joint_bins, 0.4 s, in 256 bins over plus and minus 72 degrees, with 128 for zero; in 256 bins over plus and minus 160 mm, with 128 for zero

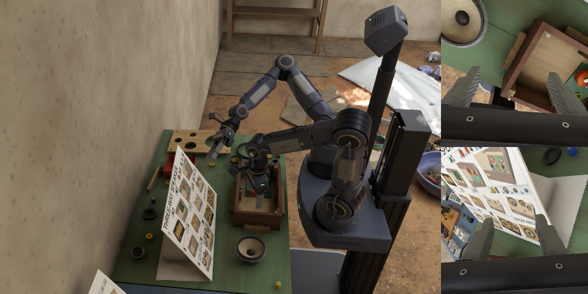R joints 43 52 62 108 -30 13 2, 537 -42 191, 43 77 -47, 42 -63 -65, 50. L joints -32 11 -18 117 -18 58 47, 359 168 198, 0 -1 -100, 38 -93 1, 82. Torso joints 531. Base. Camera 386 1191 1209, 7 -79 -61, -100 -10 1

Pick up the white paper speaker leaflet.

126 172 156 80 143 181 64 117 129 128 130 128 128 128 128 190 128 128 128 128
